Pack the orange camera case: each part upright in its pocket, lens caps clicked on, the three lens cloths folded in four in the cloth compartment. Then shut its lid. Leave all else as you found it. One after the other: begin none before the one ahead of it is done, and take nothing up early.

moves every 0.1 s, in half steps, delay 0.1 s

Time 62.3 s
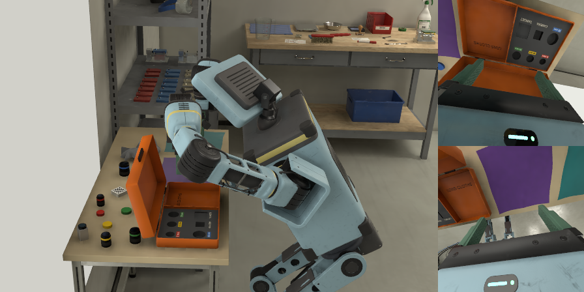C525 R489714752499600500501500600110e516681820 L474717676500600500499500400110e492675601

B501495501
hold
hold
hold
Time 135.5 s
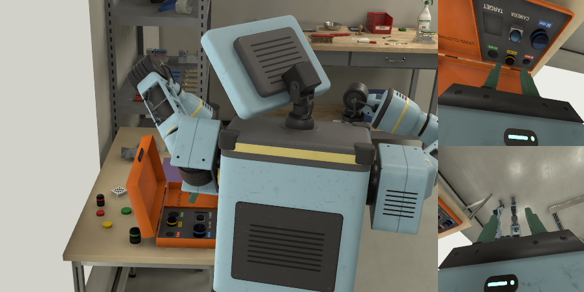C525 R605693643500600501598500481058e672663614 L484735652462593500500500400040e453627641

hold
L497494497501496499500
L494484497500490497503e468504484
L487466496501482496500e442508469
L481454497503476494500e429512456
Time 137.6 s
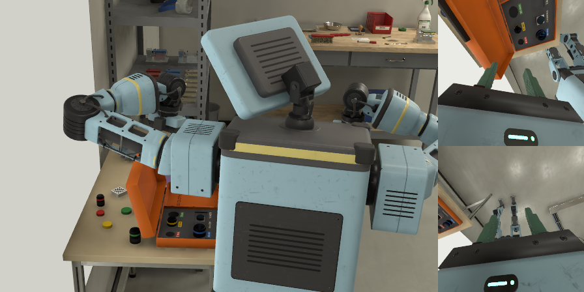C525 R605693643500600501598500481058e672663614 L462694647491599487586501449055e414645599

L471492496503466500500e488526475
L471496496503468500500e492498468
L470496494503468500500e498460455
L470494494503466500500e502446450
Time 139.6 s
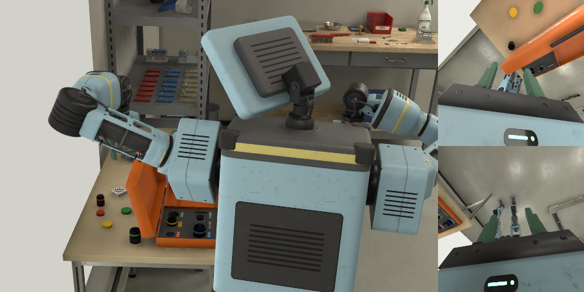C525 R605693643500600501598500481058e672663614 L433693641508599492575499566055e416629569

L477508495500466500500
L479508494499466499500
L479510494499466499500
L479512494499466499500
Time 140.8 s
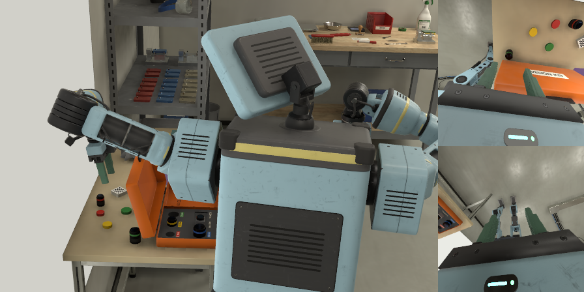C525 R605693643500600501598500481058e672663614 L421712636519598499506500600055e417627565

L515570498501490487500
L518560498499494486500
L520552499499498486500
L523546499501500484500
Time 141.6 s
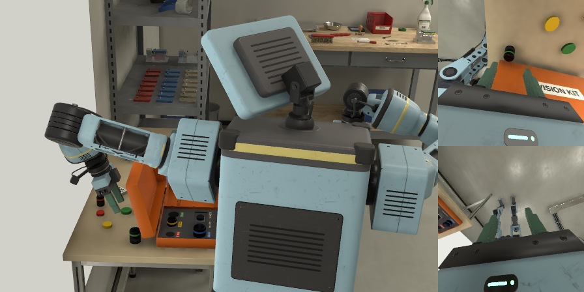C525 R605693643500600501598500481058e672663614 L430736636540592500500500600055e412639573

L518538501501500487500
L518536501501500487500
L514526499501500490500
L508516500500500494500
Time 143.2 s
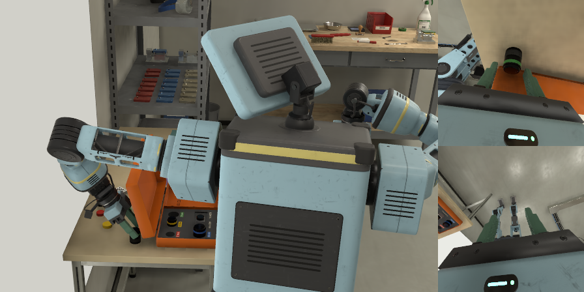C525 R605693643500600501598500481058e672663614 L443758634557582500500500600055e409653583

L500512500
L500506500500500500500
L500502500
hold
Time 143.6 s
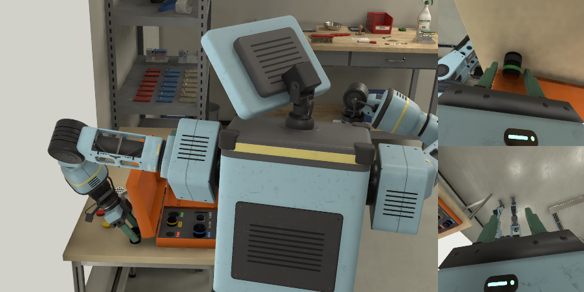C525 R605693643500600501598500481058e672663614 L443760634557582500500500600055e409655584

hold
L500500500500500500495
hold
L500500500500500500495
hold
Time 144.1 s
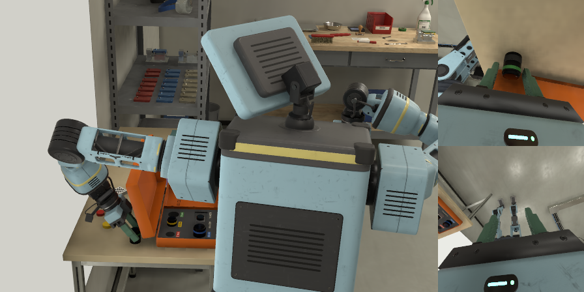C525 R605693643500600501598500481058e672663614 L443760634557582500500500600050e409655584

L500500500500500500495
hold
L500500500500500500495
hold
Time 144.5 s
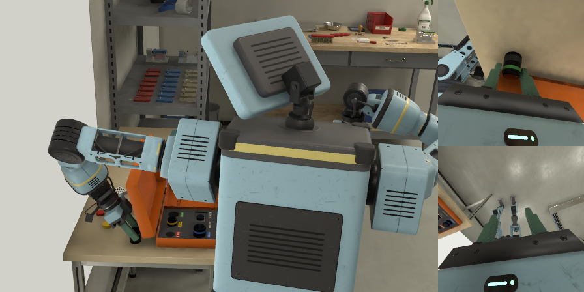C525 R605693643500600501598500481058e672663614 L443760634557582500500500600040e409655584

L500500500500500500495
hold
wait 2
L497496500
L492490500
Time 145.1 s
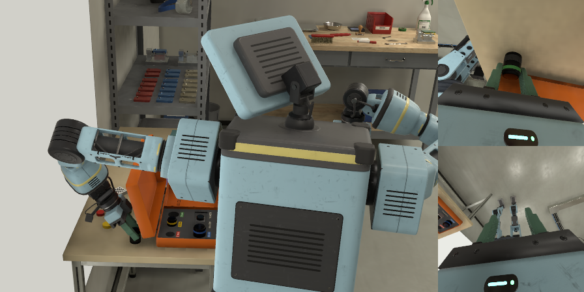C525 R605693643500600501598500481058e672663614 L443760634557582500500500600035e409655584

L483478501
L473466500e499488475
L458450502500500506500e501476469
L442436504501500514500e504462466
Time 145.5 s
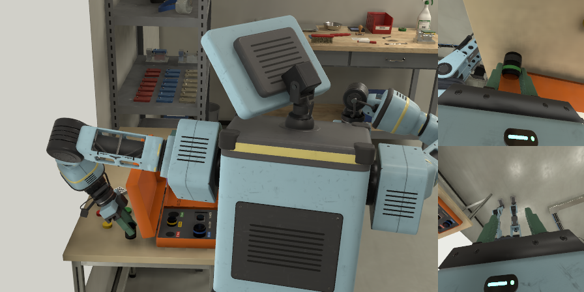C525 R605693643500600501598500481058e672663614 L438754635557582500500500600035e409653581

L441426503500500521500
L446416505500500527500
L458412502500500530500
L465408503500500533500
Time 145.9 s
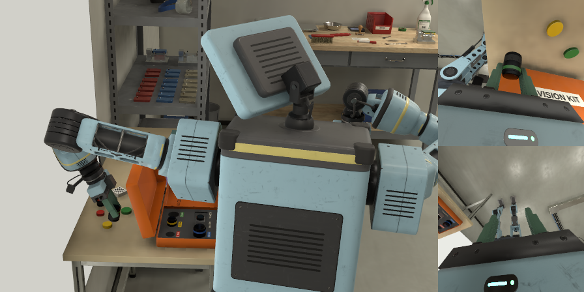C525 R605693643500600501598500481058e672663614 L426738635542591500500500600035e411643574

L472404504500502530500e521444468
L480404504501506525500e521454471
L486400503501512520500e522460474
L494402503499516513500e519468479
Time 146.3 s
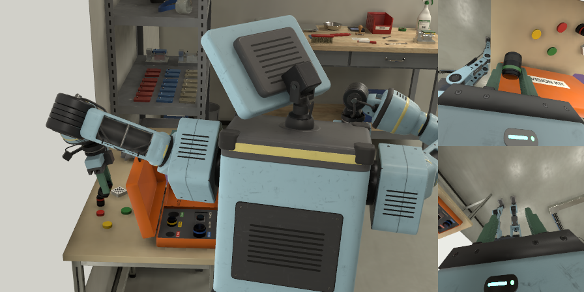C525 R605693643500600501598500481058e672663614 L421717636522598500503499600035e415631567

L502404507500520508500
L509414508500524506500
L514438508500530503500
L517460508500534503500
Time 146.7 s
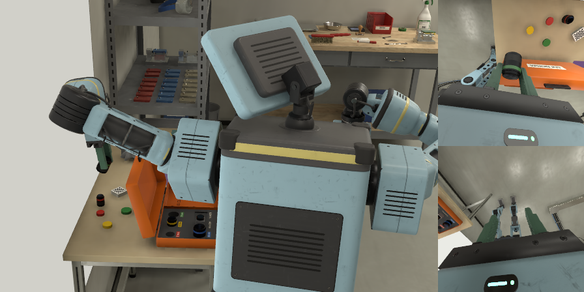C525 R605693643500600501598500481058e672663614 L421698637515599497519500598035e419625564

L519474509501534501500
L522480509500534500500
L523486510500534500500
L523490510500534500500
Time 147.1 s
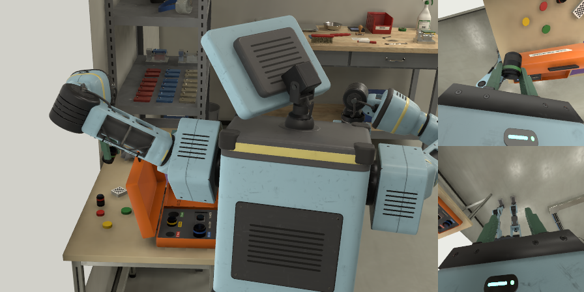C525 R605693643500600501598500481058e672663614 L426692639513599494544500590035e419625565

L522492509500534500500
L523492508500534500500e491516516
L523494507500534500500
L523494510500534500500
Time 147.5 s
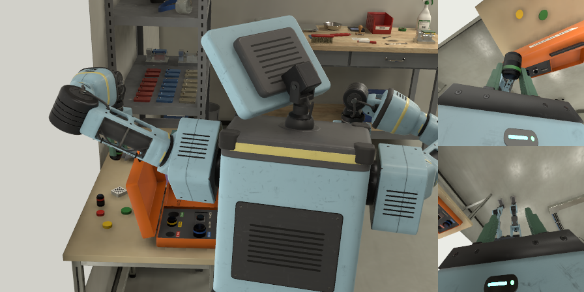C525 R605693643500600501598500481058e672663614 L430690641510599491565500576035e417627569

L523494510500534500500
L524496509499534499500
L524496509499534499500
L526496510500536500500
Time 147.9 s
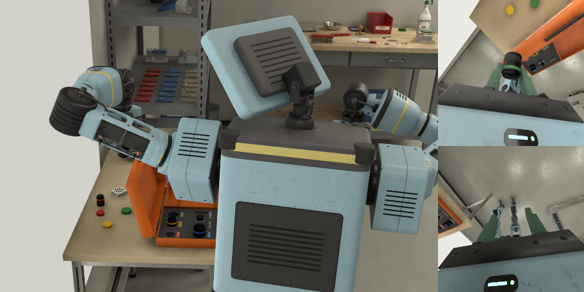C525 R605693643500600501598500481058e672663614 L435689643508599488582500557035e415630573

L525496512499534501500
L526498510497534500500
L527498512499534499500
L526498513499534499500
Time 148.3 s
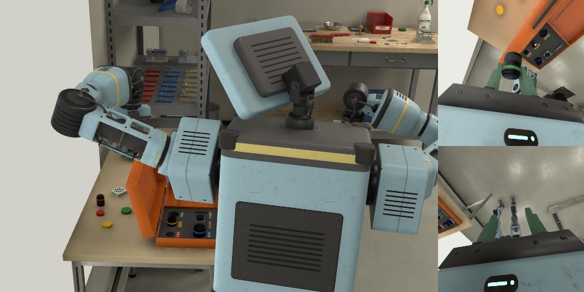C525 R605693643500600501598500481058e672663614 L441689646504599485594501533035e414633579

L525498512497534500500
L527500512499534501500e499516537
L529500513499534501500e506500535
L530500511497534500500e513480531
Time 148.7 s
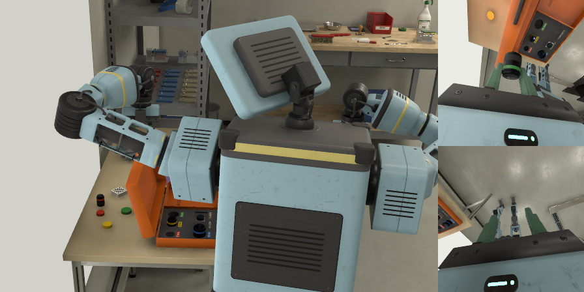C525 R605693643500600501598500481058e672663614 L447688649500599484600501508035e413638587

L532502513494534500500e520468535
L532500516497534500500e518472533
L532502516497534500500
L530502514497534500500
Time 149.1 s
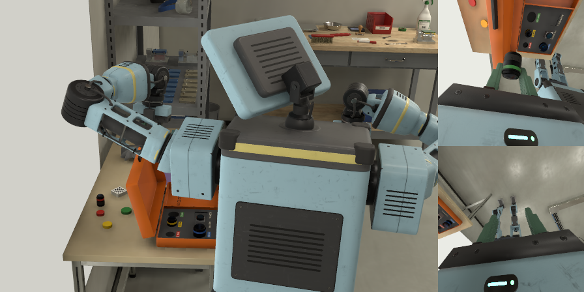C525 R605693643500600501598500481058e672663614 L453689651495598481598502482035e416632594

L530502514497534500500
L530502514497534500500
L530504514496534502500
L529506516496534502500
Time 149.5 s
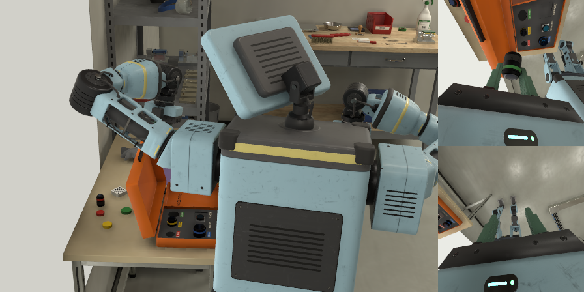C525 R605693643500600501598500481058e672663614 L460690654489598481591502458035e421627601

L528508514496532502500
L526510513496534502500
L523514513496534504500
L523518513496534504500
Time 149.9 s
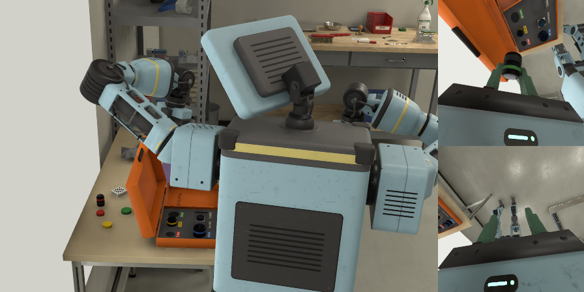C525 R605693643500600501598500481058e672663614 L465692658482597481577501436035e427623609

L522522512496534504500
L518526513495532506500
L516532512496532507500e521506536
L513538512496532507500e519512536
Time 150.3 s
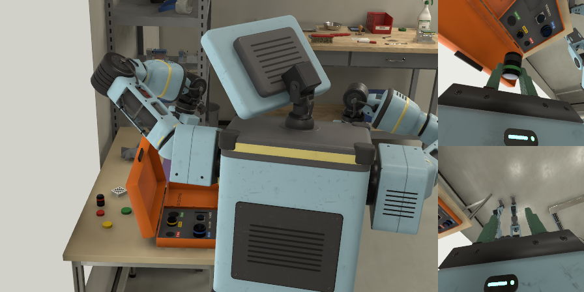C525 R605693643500600501598500481058e672663614 L470697660474595483559502419035e433620616

L509544511496532510500e526506537
L508548512496532513500e530502538
L507552510496532513500e537504542
L505558510493530513500e536508544
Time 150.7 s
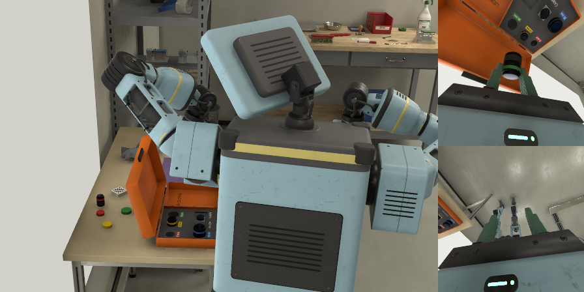C525 R605693643500600501598500481058e672663614 L471705663464592487540503408035e438621624

Re501496499 L503556511495530514500e532518543
L503558511496530513500e523534543
L502562513496532513500e519542542
L498576509495528512500e523550546
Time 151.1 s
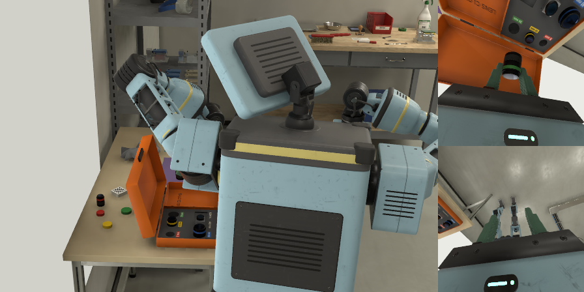C525 R605693643500600501598500481058e672663614 L472719665451587494515502401035e445625634

L492574509498522511500e524542539
L486572506499514507500
L480568504500506506500
L480566501500502503500
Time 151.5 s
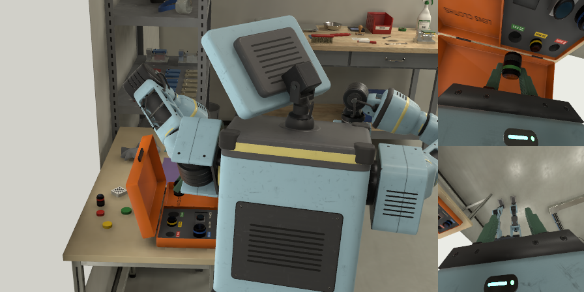C525 R605693643500600501598500481058e672663614 L471734667445583499501500400035e450635643

L485556502500502503500
L486548501
L492536500
L496526499
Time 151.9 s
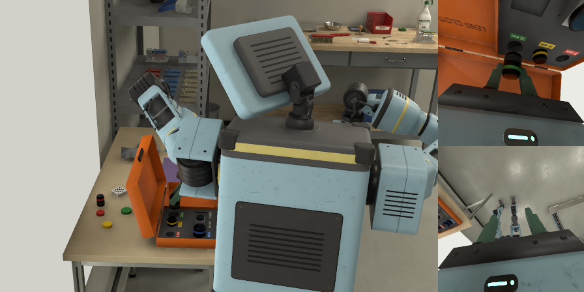C525 R605693643500600501598500481058e672663614 L466748667443582500500500400035e453642647

L499516499
L500510500
hold
L500500500
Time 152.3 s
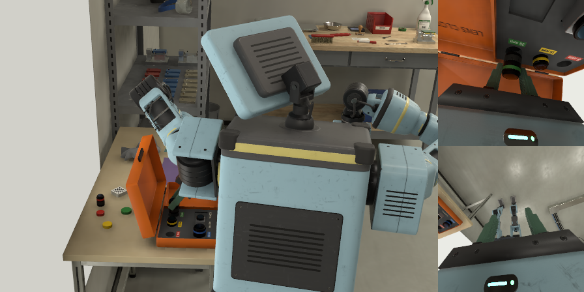C525 R605693643500600501598500481058e672663614 L466751667443582500500500400035e453645648

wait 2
L500500500
L500502500
L500506500
L499510501500500497500
L499510501
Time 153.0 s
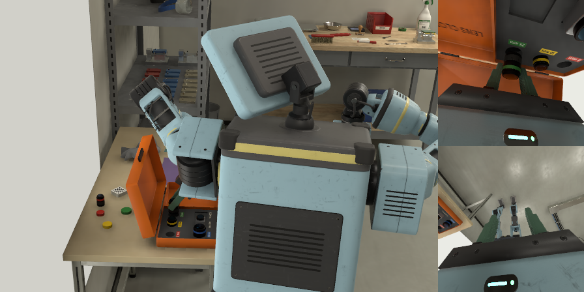C525 R605693643500600501598500481058e672663614 L466751667443582500500500400035e454646649

L499508499500500497500
L501508499501500499500
L500506500
L500504500
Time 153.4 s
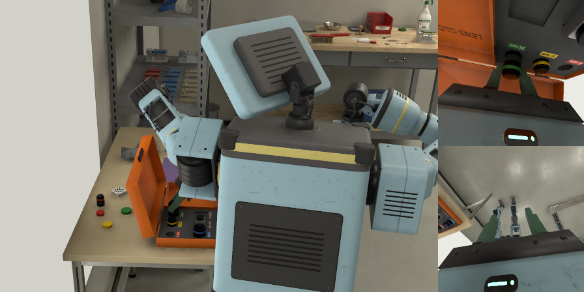C525 R605693643500600501598500481058e672663614 L466753667444583500500500400035e453647648

L500504500
L500504500
hold
hold
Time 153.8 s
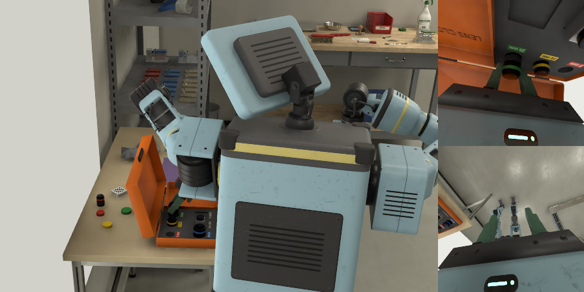C525 R605693643500600501598500481058e672663614 L466755667444583500500500400035e453647649

L500500500
L500502500
L500504500
L500504500
hold
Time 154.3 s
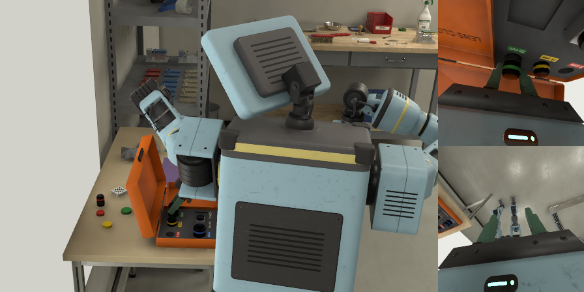C525 R605693643500600501598500481058e672663614 L466755667444583500500500400035e453648649

L500502500
hold
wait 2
L501500501
L501502501
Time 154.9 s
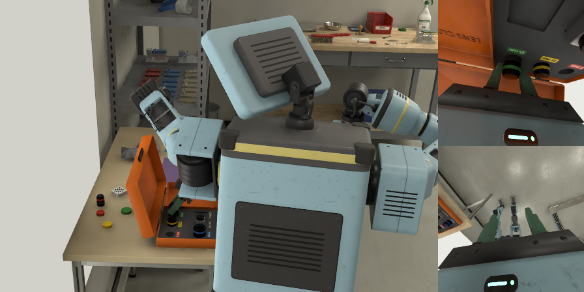C525 R605693643500600501598500481058e672663614 L466756667444583500500500400035e454648649

L500506500
L500510500
L500510500
L500510500
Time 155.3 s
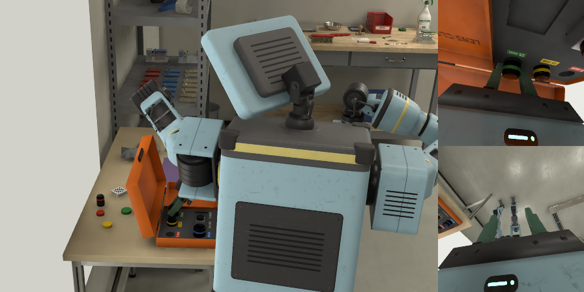C525 R605693643500600501598500481058e672663614 L466757667444583500500500400035e454649650

L500508500
hold
hold
L500500500
L500498500500500500510
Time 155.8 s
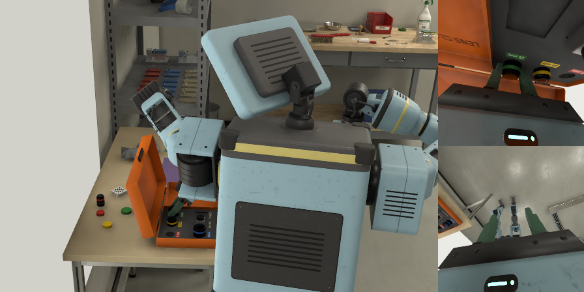C525 R605693643500600501598500481058e672663614 L466758667444583500500500400035e455650650

L500498500500500500509
hold
hold
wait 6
L501494499
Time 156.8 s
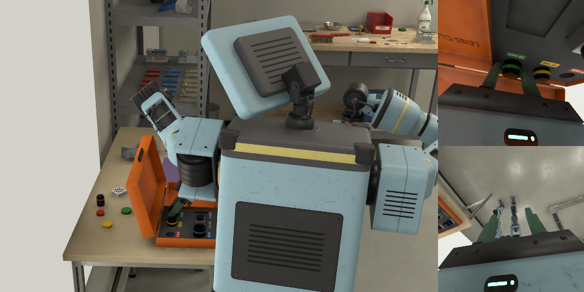C525 R605693643500600501598500481058e672663614 L466758667444583500500500400044e455650650

L504486498
L508472500e491486492
L513458501500500497500
L517438499500500494500
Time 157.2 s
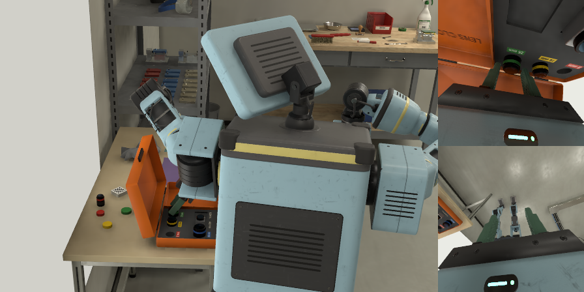C525 R605693643500600501598500481058e672663614 L467754667444583500500500400044e454648649

L520424496498500490500
L520412499498500487500
L518408498499498486500
L514406497501498484500
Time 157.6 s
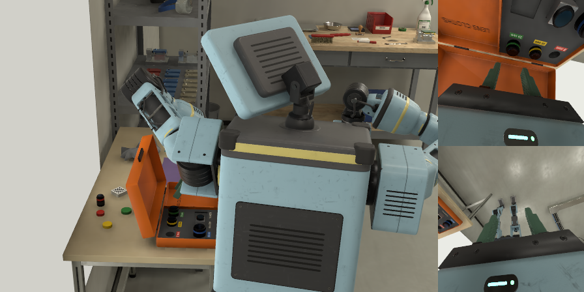C525 R605693643500600501598500481058e672663614 L471737667451587500500500400044e448638643

L510404495499500483500e448466441
L501404493498500485500e445476439
L493408493498500485500e446484437
L486408492498500485500e446492437
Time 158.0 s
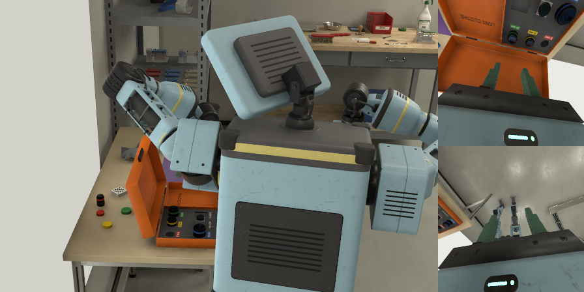C525 R605693643500600501598500481058e672663614 L473716666463593500500500400044e437630630

L479408494499500486500e451500438
Re500502500 L460420499500498489500e451514441
L439434507498498490500e451528444
L420460513497500494500e456546457
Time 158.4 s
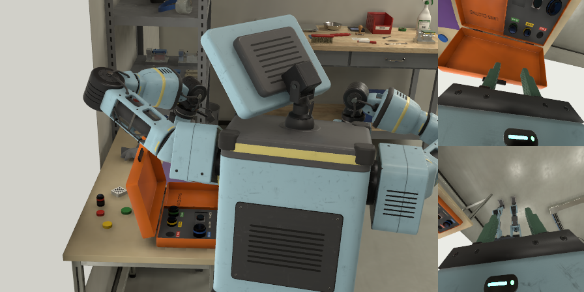C525 R605693643500600501598500481058e672662613 L466698665473596501500501400044e426630616

L410472518
L405486518
L402488521
L403494525
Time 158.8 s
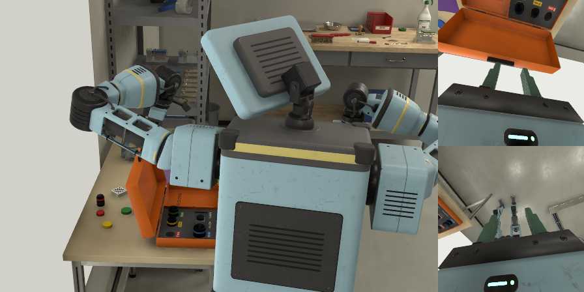C525 R605693643500600501598500481058e672663614 L450692668475597500500500400044e417641606

L406504528500498500500
L408514532
L410524536500500500500
L414532538500500500500
